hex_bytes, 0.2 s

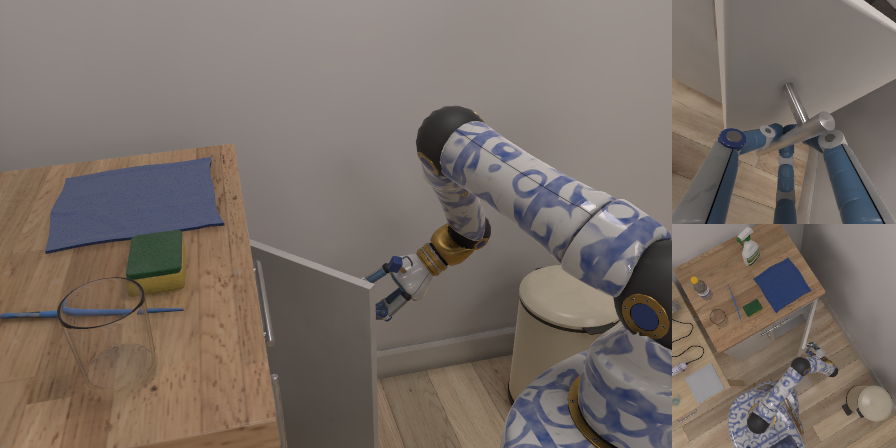R 12 739 933, -80 57 -19, -23 0 97, 0, tips 0 -9 144, 5 3 143, -6 7 144. Camera 1326, -3 50 86, 100 5 0

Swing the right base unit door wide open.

7E58337DC80F801801FFF8007E182183382082A7BF81D82C
